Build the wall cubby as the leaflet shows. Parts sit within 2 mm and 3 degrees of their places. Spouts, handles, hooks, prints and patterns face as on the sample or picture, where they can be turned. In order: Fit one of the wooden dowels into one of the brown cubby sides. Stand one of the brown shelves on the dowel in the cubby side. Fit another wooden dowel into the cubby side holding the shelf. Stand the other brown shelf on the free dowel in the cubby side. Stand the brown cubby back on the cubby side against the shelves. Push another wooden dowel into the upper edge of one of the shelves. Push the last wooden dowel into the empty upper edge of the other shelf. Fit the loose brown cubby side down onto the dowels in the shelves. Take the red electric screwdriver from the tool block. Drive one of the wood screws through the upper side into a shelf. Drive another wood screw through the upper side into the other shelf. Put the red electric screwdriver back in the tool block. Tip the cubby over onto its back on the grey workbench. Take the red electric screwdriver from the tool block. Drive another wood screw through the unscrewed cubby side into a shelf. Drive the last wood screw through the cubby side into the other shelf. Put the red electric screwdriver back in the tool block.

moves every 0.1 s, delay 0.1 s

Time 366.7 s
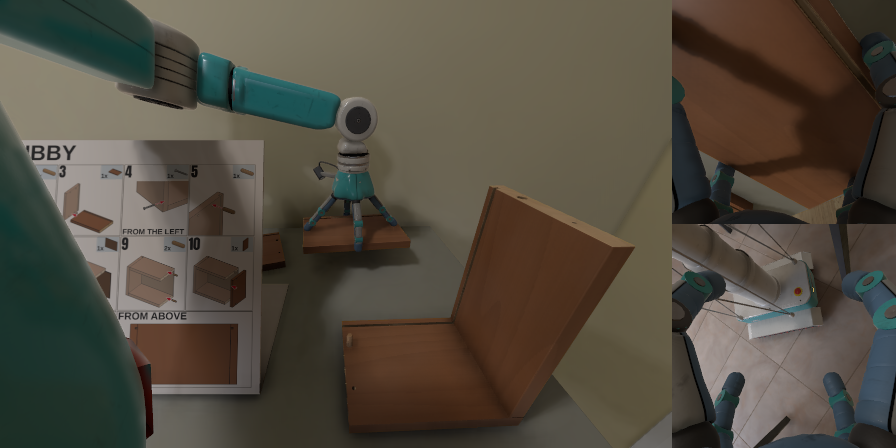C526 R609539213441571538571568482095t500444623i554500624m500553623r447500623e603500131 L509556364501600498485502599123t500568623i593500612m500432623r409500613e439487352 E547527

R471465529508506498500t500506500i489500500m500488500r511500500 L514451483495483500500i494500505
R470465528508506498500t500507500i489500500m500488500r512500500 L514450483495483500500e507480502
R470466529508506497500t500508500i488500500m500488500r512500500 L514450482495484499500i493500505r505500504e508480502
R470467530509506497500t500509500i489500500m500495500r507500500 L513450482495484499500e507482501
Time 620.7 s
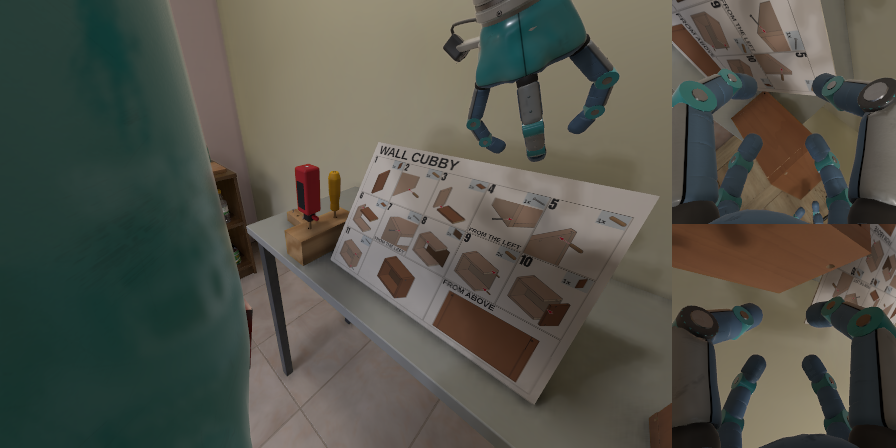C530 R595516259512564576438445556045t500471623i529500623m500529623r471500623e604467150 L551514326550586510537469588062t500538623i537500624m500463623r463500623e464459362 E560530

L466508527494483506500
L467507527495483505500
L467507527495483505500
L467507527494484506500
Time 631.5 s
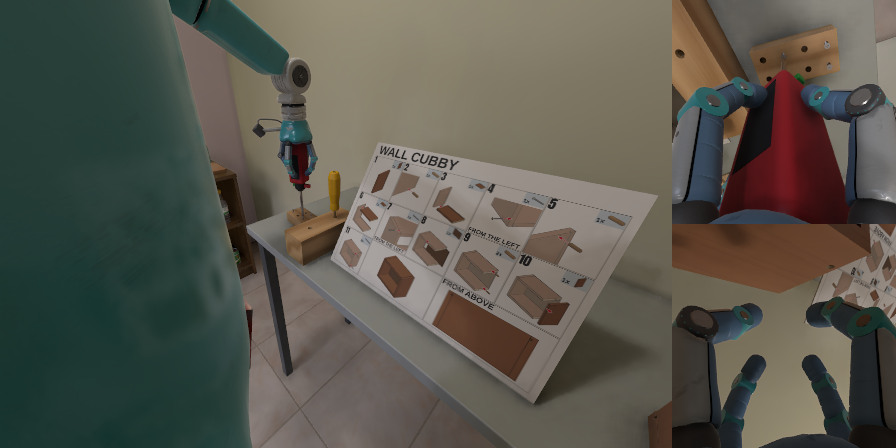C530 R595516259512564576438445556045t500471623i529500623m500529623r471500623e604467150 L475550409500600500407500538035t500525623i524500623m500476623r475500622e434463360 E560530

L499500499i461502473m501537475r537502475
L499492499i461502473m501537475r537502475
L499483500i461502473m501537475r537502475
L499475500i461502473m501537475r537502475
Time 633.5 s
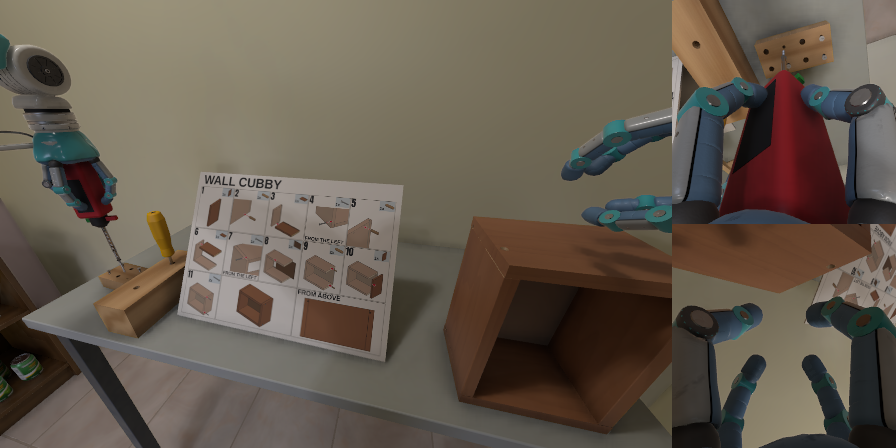C523 R543518320453564560417445493045t500471623i529500623m500529623r471500623e629469252 L352542333500600500409500458035t500525623i524500623m500476623r475500623e359461266 E512524

L500497499i461502473m501537475r537502475 E411488
Li461502473m501537475r537502475 E446493
Li461502473m501537475r537502475
Li461502474m501537475r537502475
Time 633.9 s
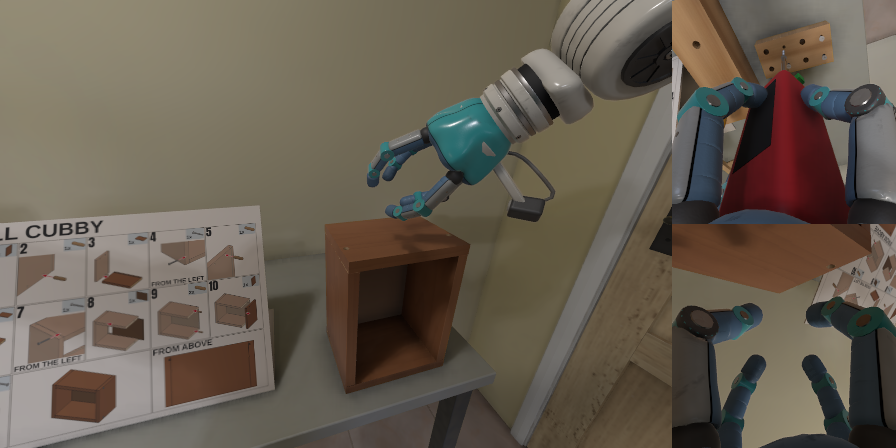C521 R515519328437564544422445468045t500471623i529500623m500529623r471500623e617470289 L328542284500600500426500433035t500525623i524500623m500476623r475500623e354462222 E495521

Li461502474m501537475r537502475
Li461502473m501537474r537502474
Li461502473m501537474r537502474
Li461502474m501537475r537502475
Rt500505500i496500500m500495500r505500500 L502496499i461502474m501537475r537502475
R502499501496503500500t500506500i495500500r506500500 L512490497500502500500i461502474m501537475r537502475
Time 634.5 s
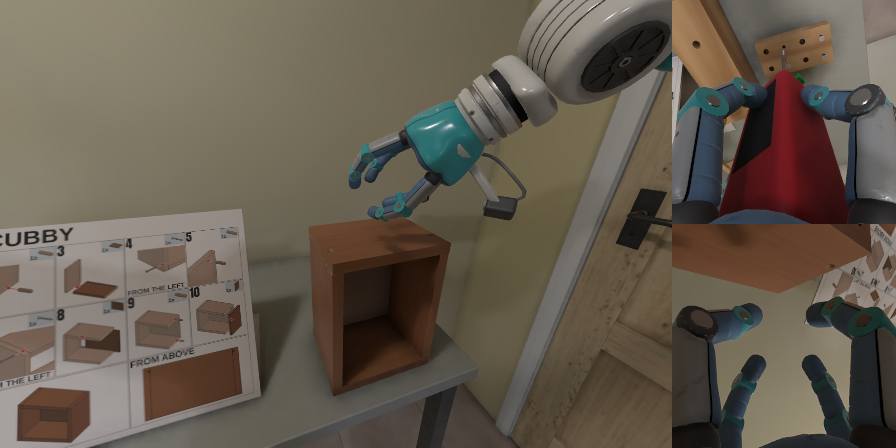C521 R513519329436565542423445468041t500473623i528500623m500528623r472500623e616470291 L328542281500600500427500432035t500525623i524500623m500476623r475500623e355462219 E494521

R503500502492507499500m500495500 L524483495500505500500i461502473m501537474r537502474
R504500503489510499500t500506500i495500500m500494500r506500500 L535477493501508500500i461502473m501537474r537502474
R504500504487511499500t500506500i495500500m500494500r506500500 L541473492500510500500i461502473m501537474r537502474
R504500506486512499500t500506500i495500500m500494500r506500500 L545470492500511500500i461502474m501537475r537503475
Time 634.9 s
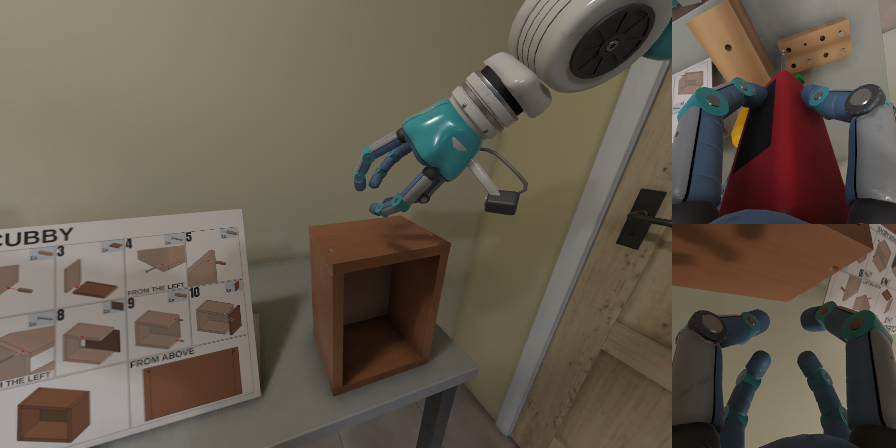C521 R515520331444573539419443490027t500480623i523500623m500521623r479500624e614468292 L343532278500600500419500442035t500525623i524500623m500476623r475500623e356456212 E494521

R505501506486513499500t500506500i495500500m500494500r506500500 L546470492500511500500i461503474m501537475r537503475
R505501506486513499500t500506500i495500500m500494500r506500500 L545471492500511500500i461503473m501537474r537503474
R505501505485512498500t500506500i495500500m500494500r506500500 L546471493500510499500i461503473m501537474r537503474
R504500505485512498500t500506500i495500500m500494500r506500500 L546472495500511499500i461503474m501537475r537503475
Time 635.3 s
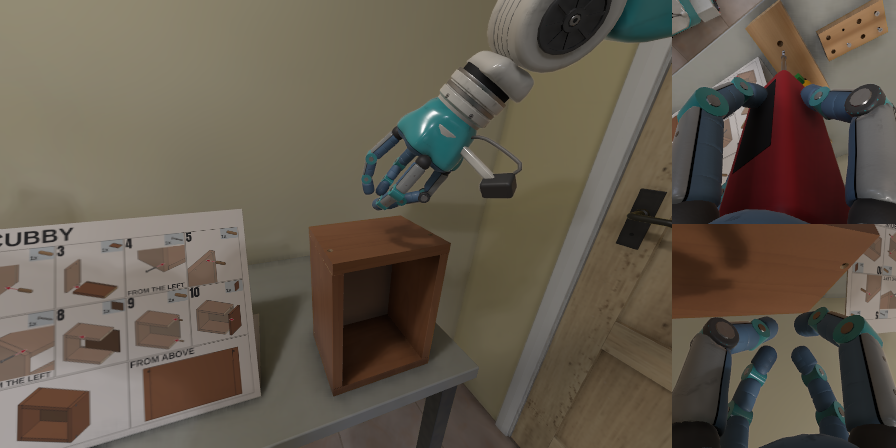C521 R517521333452582532418445518014t500487624i517500623m500515624r485500624e610466294 L363520275500600501410500456035t500525623i524500623m500476623r475500623e358451205 E494521

R504500506486512499500t500506500i495500500m500494500r506500500 L547473496499511499500i461503474m501537475r537503475
R505501506486512499500t500506500i495500500m500494500r507500500 L548474498499511500500i461503474m501537475r537503475
R505501506486513499500t500506499i495500499m500494499r507500499 L548474500500512500500i461503474m501537475r537503475
R505501506486513499500t500505499i494500499m500493499r507500499 L549476501500512499500i461503474m501537475r537503475
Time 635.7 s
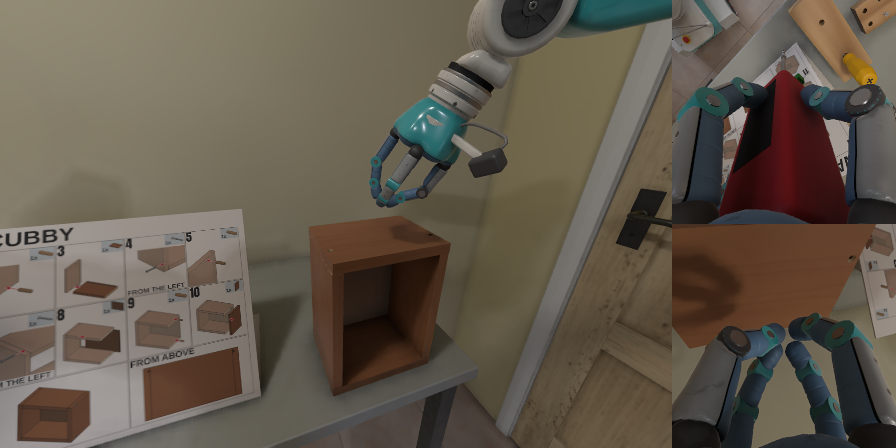C521 R519522336458588522424453544001t500494624i512500623m500509624r491500624e607465296 L383510275500600500404500472035t500525623i524500623m500476623r475500623e358450206 E494521

R505501506486512499500i495500500m500494500r506500499 L549477503500512499500i461503473m501537475r537503475
R505501506486512498500i496500501m500495500 L549478505500512500500i461503473m501537475r537503475
R505501506486513498500i495500500e490498505 L550479507500513500500i461503474m501537475r537503475e501499539
R505501506486513499500t500503499i493500499m500496498e490500505 L550480508500513499500i461503474m501537475r537503475
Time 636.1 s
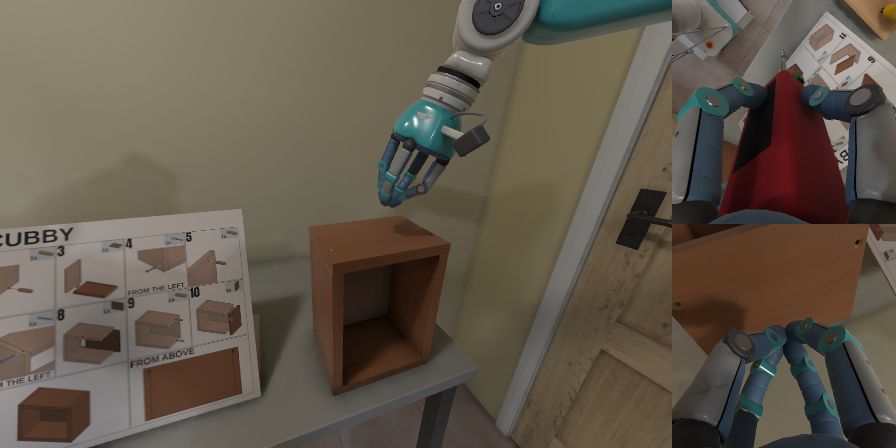C521 R521523338463592511432465564000t500494624i510500625m500507625r492500625e603466298 L402502277499600500401499488035t500525623i524500623m500476623r475500623e357451220 E494521

R505501506486512499500t500504498i494500497m500492496r509500496e492503504 L550480509500513499500i461503474m501537475r537503475
R505502505485512499500t500506497i492500496m500490495r511500495e490504505 L550482510499513500500i461503473m501537475r537503475
R505501506486512499500i493500495 L550483512500513500500i461503473m501537475r537503475
R505501506486512499500i493500496 L550484514500513500500i461503473m501537475r537503475
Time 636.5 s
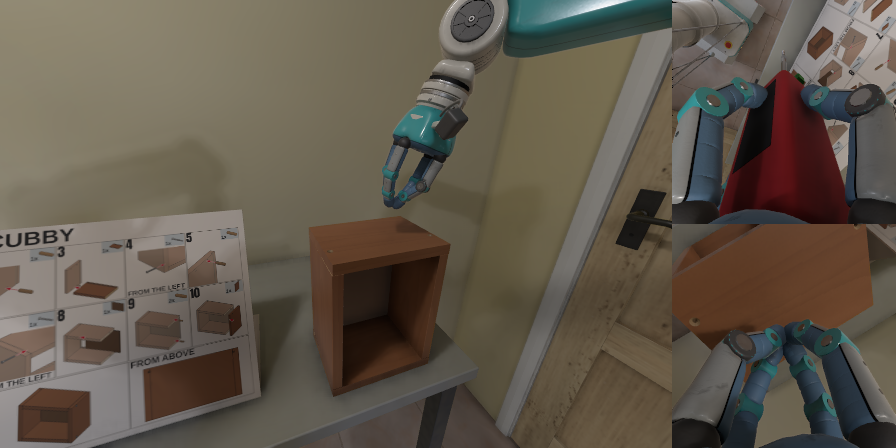C521 R523525341465594495446484583000t500494624i508500624m500506625r492500625e599467300 L426495282499600500401499511035t500525623i524500623m500476623r475500623e363450242 E494521

R505502505486513499500 L550485515500512499500i461503474m501537475r537503475
R505501505486513498500 L550486516500513499500i461503474m501537475r537503475
R505501506486512498500 L549487518500513500500i461503473m501536475r537503475
R505501506486512499500t500505497m500492495 L547489520500513500500i461503473m502536475r537503475
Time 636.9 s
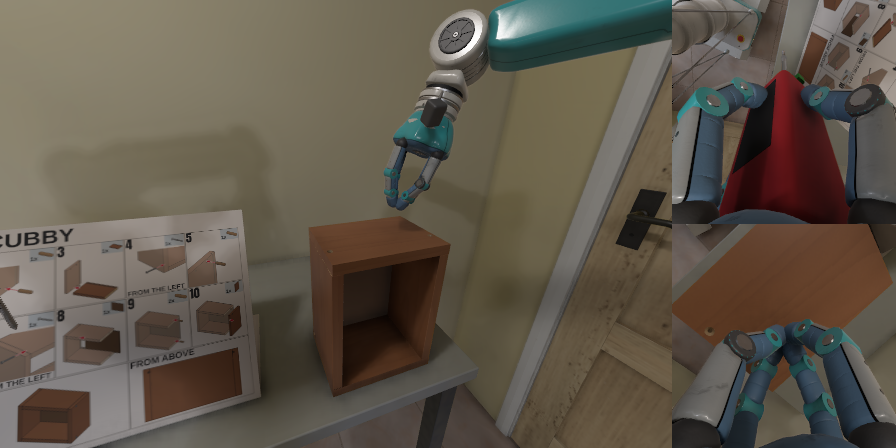C521 R525526344465592481463505593000t500494624i508500624m500506625r492500625e594470302 L447490290499600499405499530035t500525623i524500623m500476623r475500623e378448264 E494521

R506502505486513499500r510500495 L547491521500513500500i461503473m502536475r537503475e541495534
R505502505486513499500 L547492523501513500500i461503473m502536475r537503475e544495530
R505502505486512498500 L546494525501513500500i461503473m502536475r537503475e545498527
R505501505486512498500r509500495 L544496527500513500500i461503473m502536475r537503475e545501524
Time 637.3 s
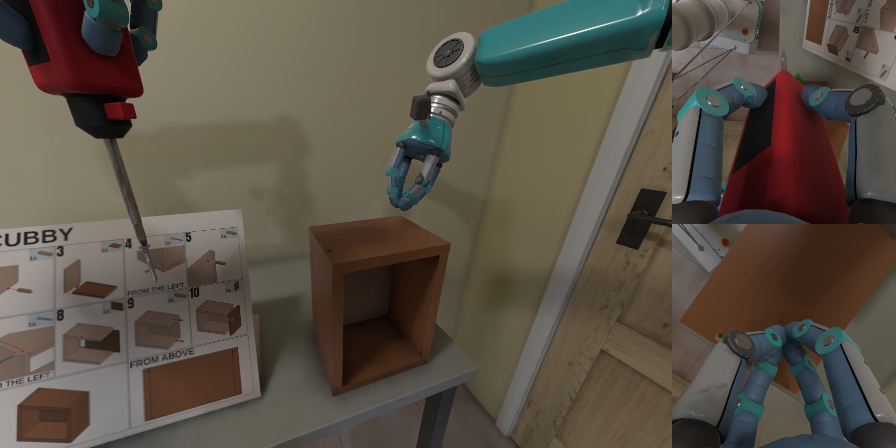C521 R527527346462587469481526595000t500494624i508500624m500506624r492500625e589473304 L468487301499600499412499548035t500525623i524500623m500476623r475500623e398446278 E494521

R505501504486511499500 L543498529500513500500i461503473m502536475r537503475e545501520
R504501503489510499500 L542499530501512500500i461503473m502536475r537503475
R503500502493507499500t500504497 L541500531501512500500i461503473m502536475r537503475
R502499500496503500500 L540500531501512499500i461503473m502536475r537503475
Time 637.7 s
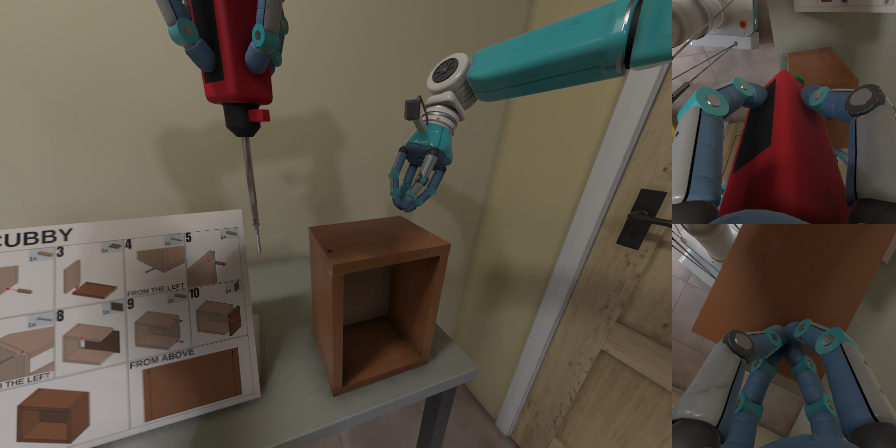C521 R529528348459582461493539592000t500494624i508500624m500506624r492500625e584476305 L484488313499600499421499562035t500525623i524500623m500476623r475500623e419447286 E494521

R501498499499501500500 L538500529501511499500i461503473m502536475r537503475
Rm500493496 L531500524501509500500i461503473m502536475r537503475
R500498499 L522500517500507500500i461503473m502536475r537503475
L510498508i461503473m502536475r537503475
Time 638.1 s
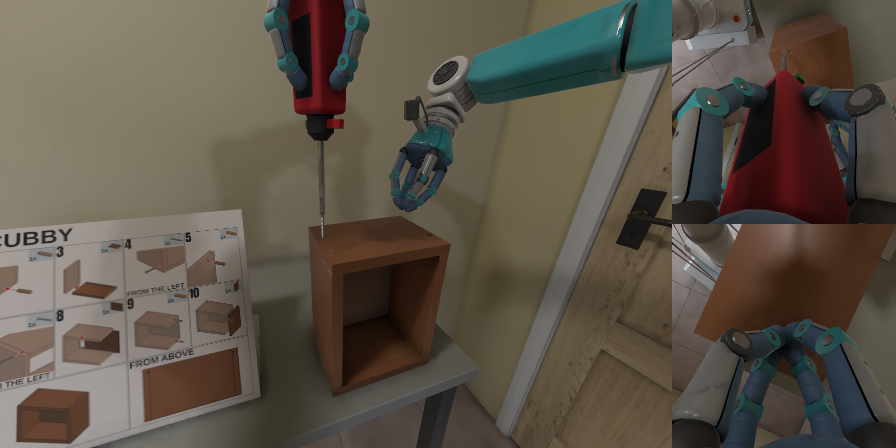C521 R529528348458582461494540591000t500494623i508500624m500506624r493500625e584476305 L498489324499600499431500572035t500525623i524500623m500476623r475500623e437450288 E494521

Rr508500496 L502497502501501500500i461503473m502536475r537503475
Ri494500497 Li461503473m502536475r537503475
Li461503473m502536475r537503475
Li461503473m502536475r537503475
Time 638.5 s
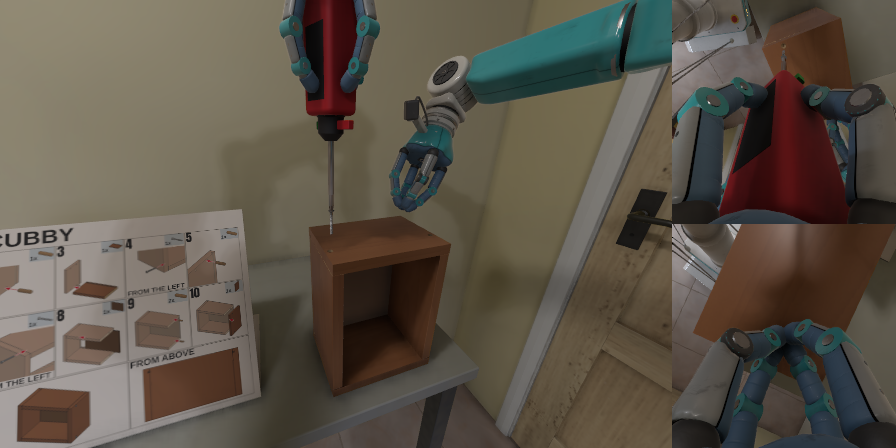C521 R529528348458582461494540591000t500494623i508500624m500506624r492500625e584476305 L498489325499600500432499573035t500525623i524500623m500476623r475500623e439449288 E494521

Rm500493496 Li461503473m502536475r537503475
R499503499 L499502498i461503473m502536475r537503475
R499511500 L498509497501500499500i461503473m502536475r537503475
R500515500t500504497r507500495 L498510498i461503473m502536475r537503475
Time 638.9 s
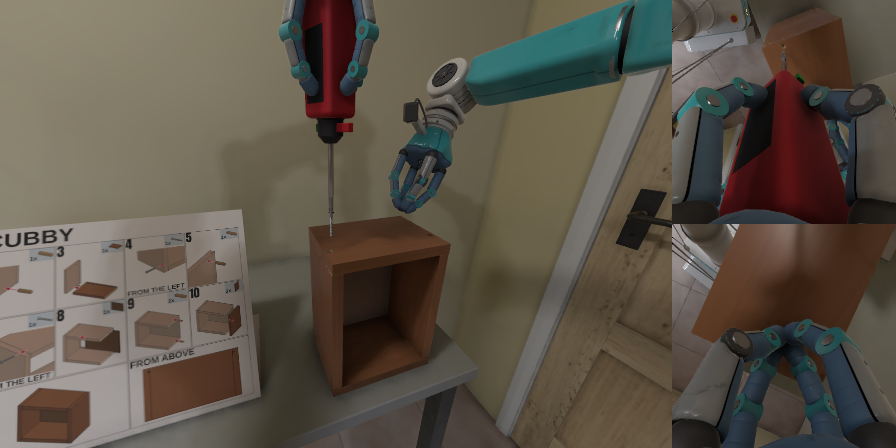C521 R528530348458582461494540591000t500494623i508500624m500506624r492500625e583477305 L498492325499600500431499573035t500525623i524500623m500476623r475500623e437451288 E494521

R500513499 Li461503473m502536475r537503475
R500510499m500494496 Li461503473m502536475r537503475
R500509499t500503498r507500496 L501497497i461503473m502536475r537503475
R500506499 Li461503473m502536475r537503475
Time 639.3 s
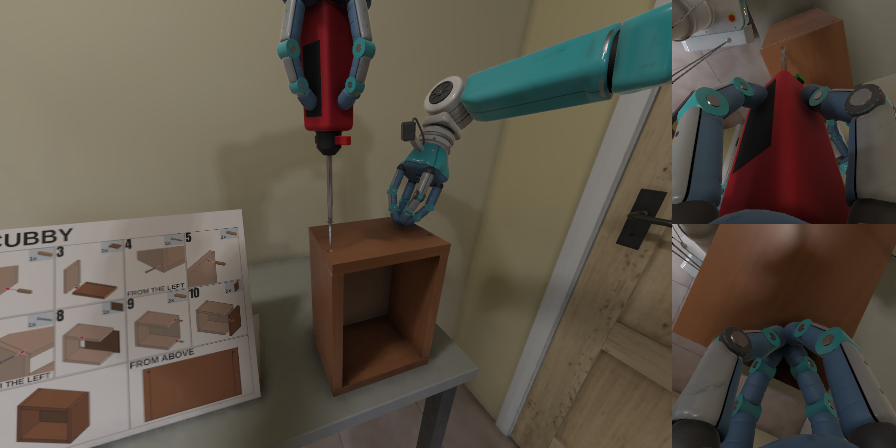C521 R528535349458582461494540591000t500494623i508500624m500506623r493500623e582480305 L498493324500600500431499573035t500525623i524500623m500476623r475500623e436452289 E494521

Li461503473m502536475r537503475
Li461503473m502536475r537503475
Li461503473m502536475r537503475
Rt500503498m500495497r505500498 Li461503473m502536475r537503475
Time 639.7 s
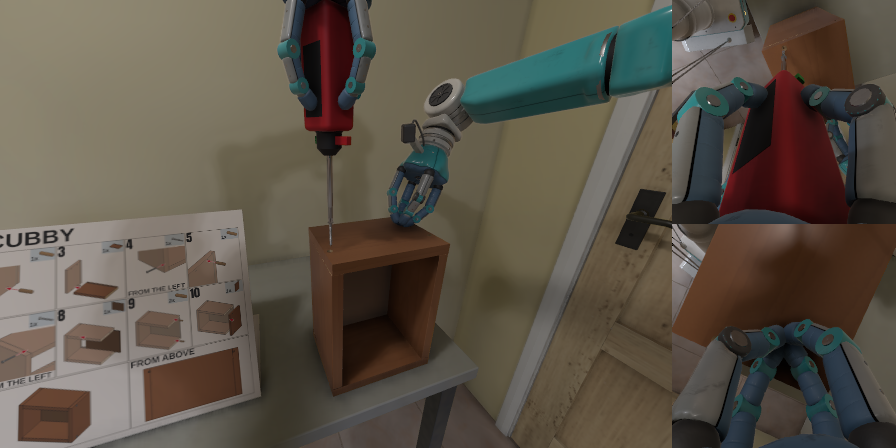C521 R529535349458582461494540591000t500494623i508500624m500506623r493500623e582481305 L498493324500600500431499573035t500525623i524500623m500476623r475500623e436452289 E494521

L499500500i461503473m502536475r537503475
L499504501i461503473m502536475r537503475
L499507501i461503473m502536475r537503475
Rm500495497r504500498 L499507500i461503473m502536475r537503475
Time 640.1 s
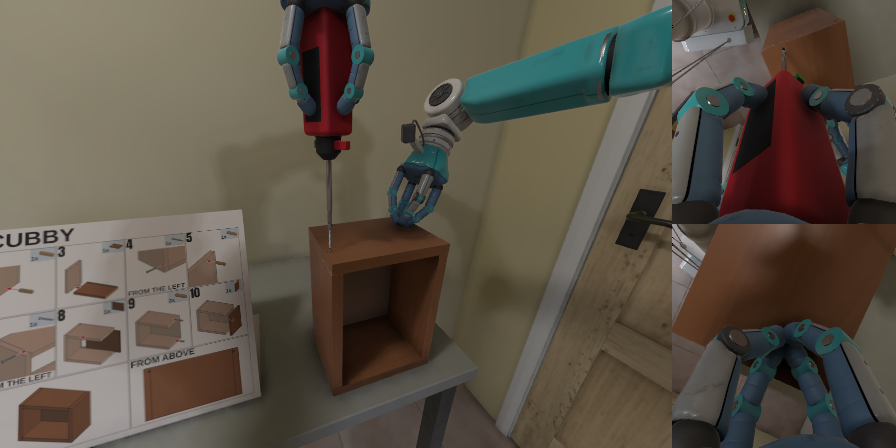C521 R529535349458582461494540591000t500493622i508500624m500506623r493500623e582481305 L498496325500600500432500573035t500525623i524500623m500476623r475500623e436453289 E494521

Rt500502498 L499508500i461503473m502536476r537503475
Rm500496497 L500508500i461503473m502536476r537503475e499502501
L500506500t500472483i461503473m502536475r537503475e500502501
L500501500i461503473m502536475r537503475
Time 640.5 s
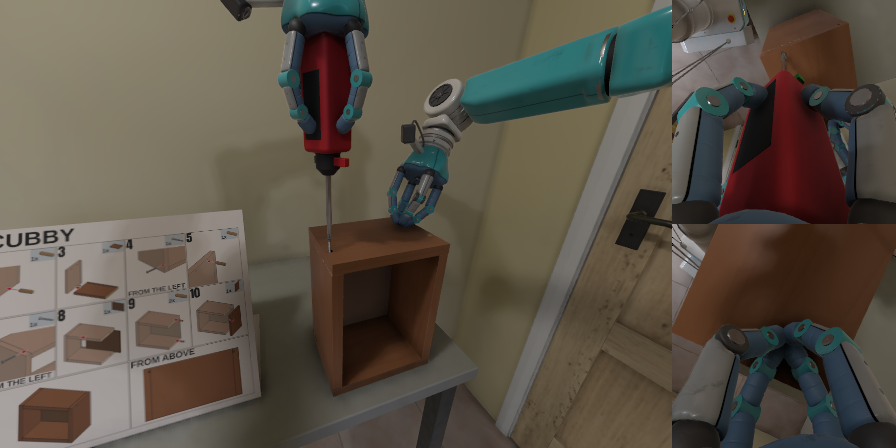C521 R529535349458582461494540591000t500493622i508500624m500507622r494500622e582481305 L497499325500600500431499573035t500525623i524500623m500476623r475500623e435455290 E494521

Rm500496498r503500498 Li461503473m502536476r537503475
Lt500472484i461503473m502536476r537503475
Li461503473m502536475r537503475
Li461503473m502536475r537503475
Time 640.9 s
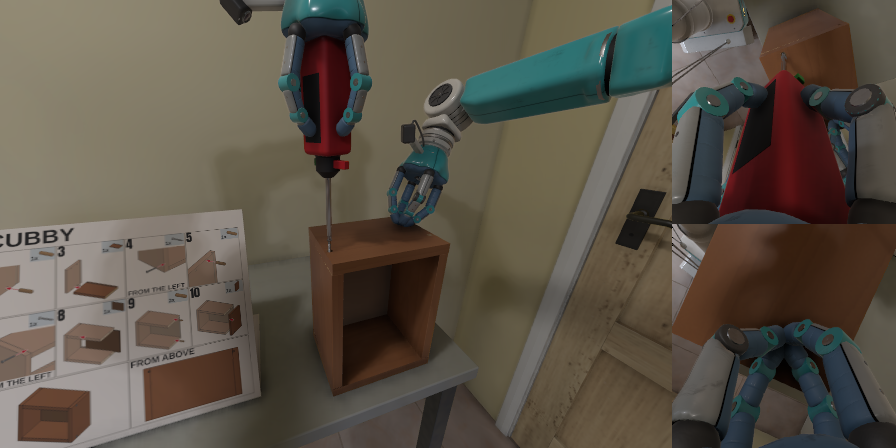C521 R529535349458582461494540591000t500493622i508500624m500506622r493500622e582481305 L497499325500600500431499573035t500524622i524500623m500476623r475500623e435455290 E494521

Rr503500499 Li461503473m502536475r537503475
Rt500502498 L500499500i461503473m502536476r537503475
L500501500i461503473m502536476r537503475
L500503500i461503473m502536476r537503475
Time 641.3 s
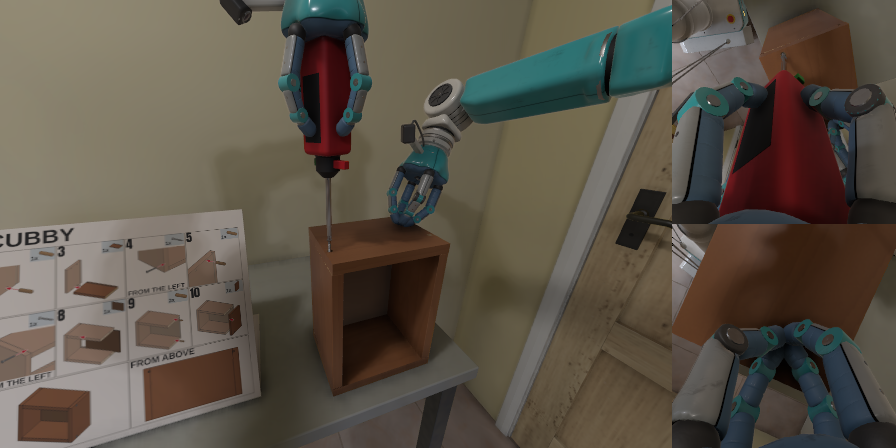C521 R528535349458582461494540591000t500493621i508500624m500506622r493500622e582481305 L497500325500600501431499573035t500524622i524500623m500476623r475500623e435455290 E494521

Rt500502499r502500499 L500505499t500473484i461503473m502536475r537503475
L500507500i461503473m502536475r537503475
L500509500i461503473m502536476r537503475
Rt500496501i496500500m500503501r495500502 L500511500i461503473m502536476r537503475
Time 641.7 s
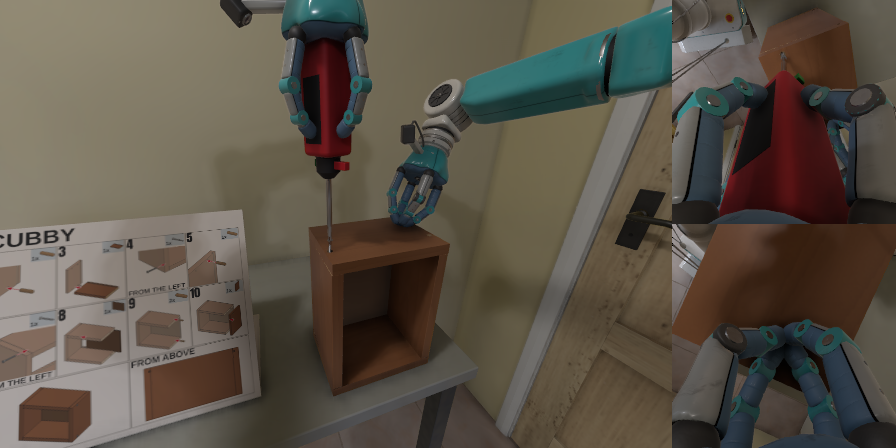C521 R528535349458582461494540592000t500493621i508500624m500506622r493500622e582481306 L497500325500600501431499573035t500524622i524500623m500476622r475500622e434455290 E494521

L500513500
L500514501
Rt500498500m500503501r495500502
Rt500499500
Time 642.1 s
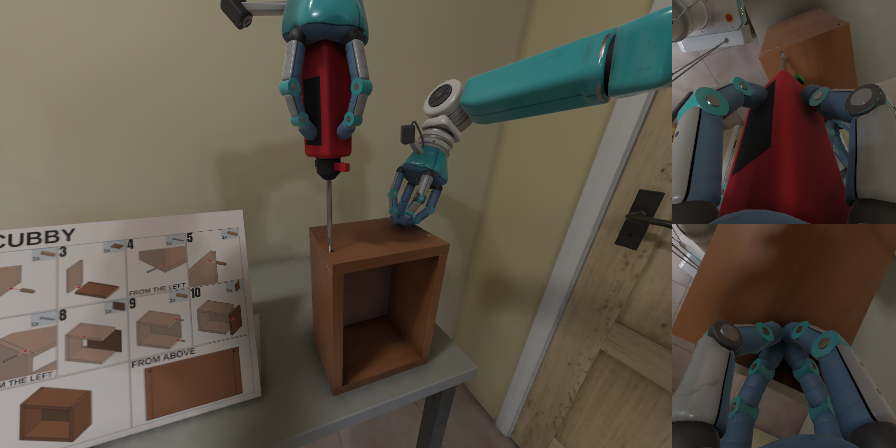C521 R528535349458582462494540592005t500489622i507500625m500507622r493500622e582481306 L498500325500600501431499573035t500524622i524500623m500476622r476500622e435456290 E494521

Rt500496500i496500498m500507501r491500502
Rt500507495i481500488m500493493r505500494
Rt500518488i469500474m500480481r518500482
Rt500524482i464500463m500472472r526500473 L500513501
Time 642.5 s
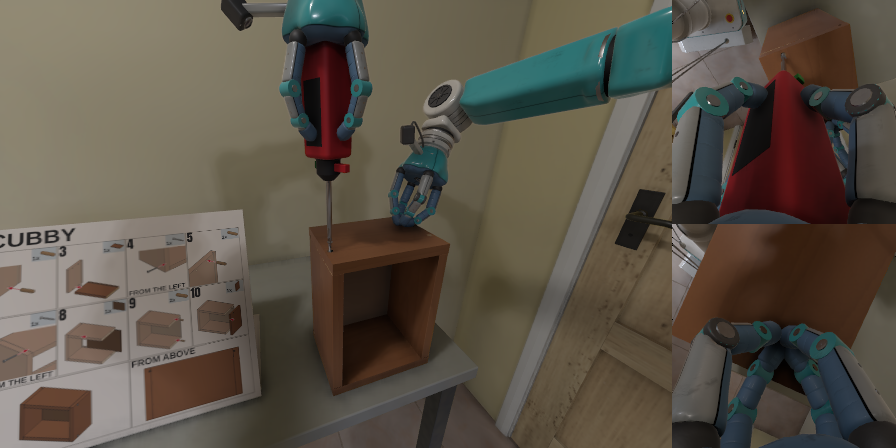C521 R528536349458582461494540592001t500493619i502500622m500507619r494500617e582481306 L498501325500600501431499572035t500524622i524500623m500476622r476500622e435456290 E494521

Rt500516489i471500472m500478480r520500482 L500514501
Rt500508495i479500483m500485489r511500492 L500514500
Rt500502498i487500491m500494495r503500498 L500514500
Rt500495502i497500499m500503502r494500504
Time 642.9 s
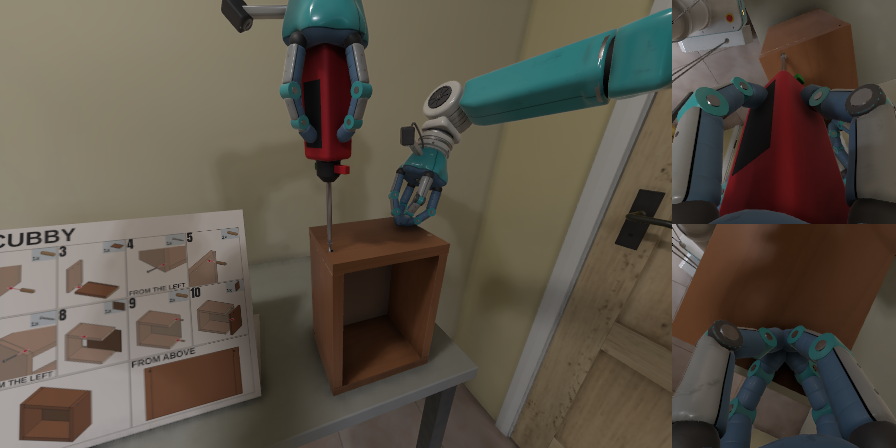C521 R528536349458582461494540592002t500492619i502500622m500508618r494500617e582481306 L498501325500600501431499572035t500524622i524500623m500476622r476500622e435456290 E494521

Rt500495502i499500499m500504502r493500504
Rm500504502
Rt500500499i494500496m500501500r499500501
Rt500512493i480500484m500487490r513500491
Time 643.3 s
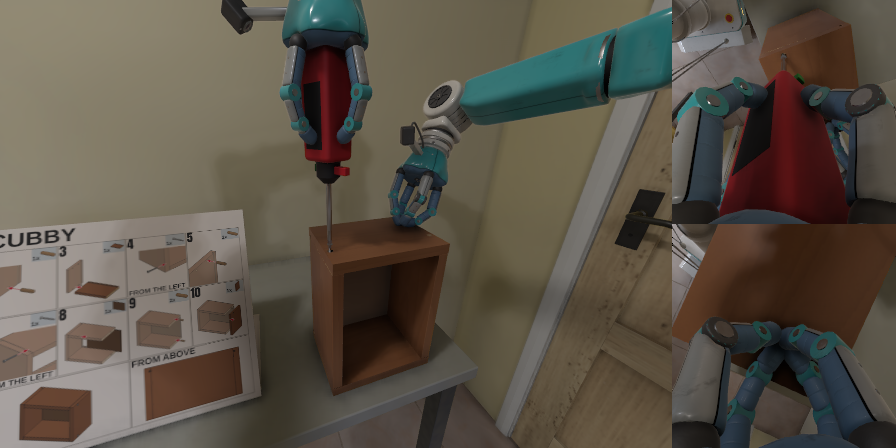C521 R528536349458582461494540591008t500488620i503500622m500509619r491500619e582481306 L498501325500600501431499572035t500524622i524500623m500476622r476500622e434456290 E494521

Rt500521485i470500470m500476478r524500479
Rt500520486i470500470m500475478r524500478
Rt500512493i477500481m500483487r515500488
Rt500505497i485500489m500490494r507500495
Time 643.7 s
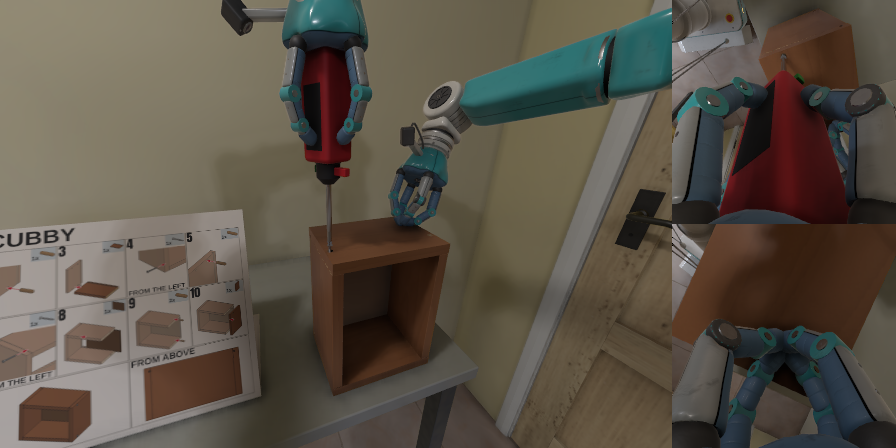C521 R528536349458582461494540591001t500493618i501500620m500508617r494500617e582481306 L497502325500600501431499572035t500524622i524500623m500476622r476500622e434456290 E494521

Rt500498500i494500497m500499500r499500501 L500511501
Rt500494502i501500501m500505503r493500504 L500513501
Rr494500504 L500515501
hold
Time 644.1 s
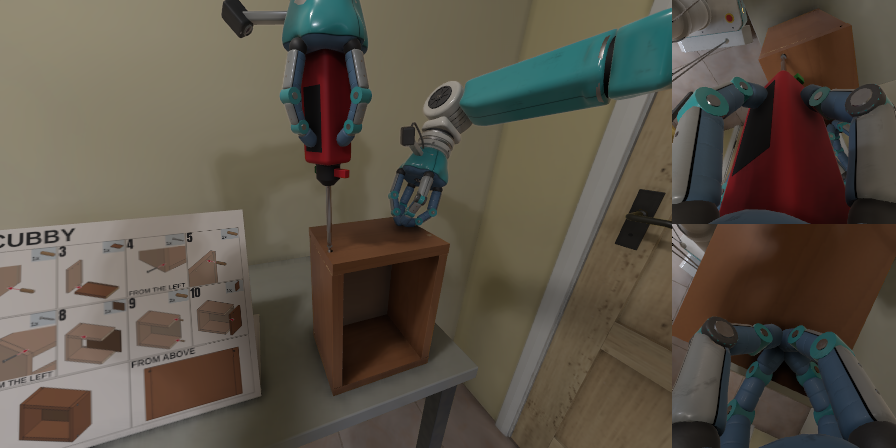C521 R528536349458582461494540591008t500488620i503500622m500509618r491500618e582481306 L497502325500600501431499572035t500524622i524500623m500476622r476500622e434457291 E494521

Rt500510495i484500488m500489493r511500494
Rt500520487i473500474m500478481r524500481 L500514501
Rt500522484i470500468m500474475r528500475
Rt500516489i474500475m500478482r523500482
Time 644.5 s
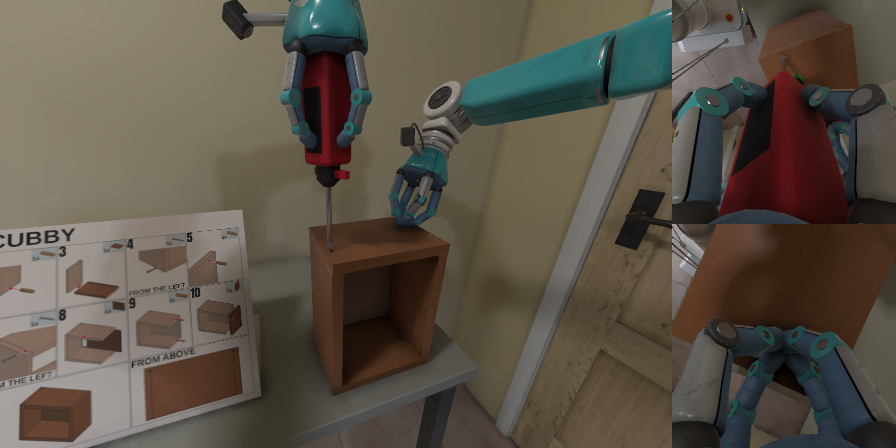C521 R528536349458582461494540591001t500493618i501500620m500508617r494500617e582481306 L497502325500600501431499572035t500524622i524500623m500476622r476500622e434457291 E494521

R500500500t500509494i481500484m500485489r514500490
Rt500502498i490500493m500493496r506500497
Rt500496501i499500500m500502502r497500502
Rt500494502i502500502m500505503r494500503
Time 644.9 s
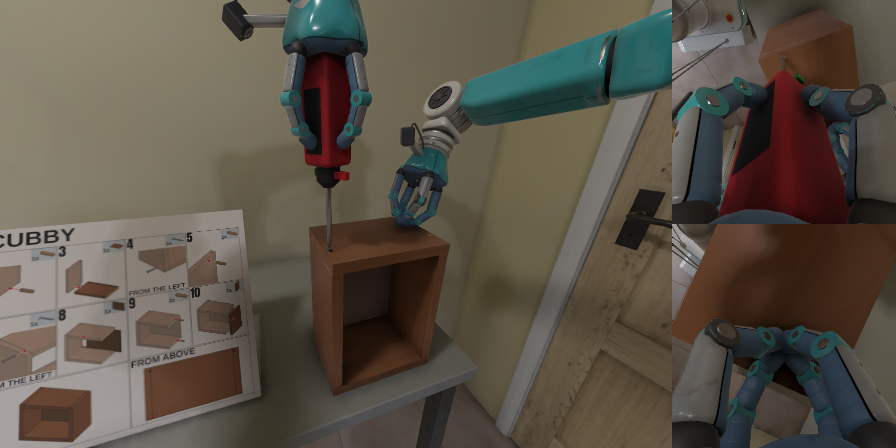C521 R528536348458582461494540591005t500490619i503500621m500509617r493500618e582481306 L497503325500600501431499572035t500524622i524500623m500476622r476500622e434457291 E494521

Rr494500503
Rt500499501i499500500m500503502r497500502
Rt500511494i484500487m500488492r513500492 L500512501
Rt500521487i473500473m500477481r525500481 L500514501
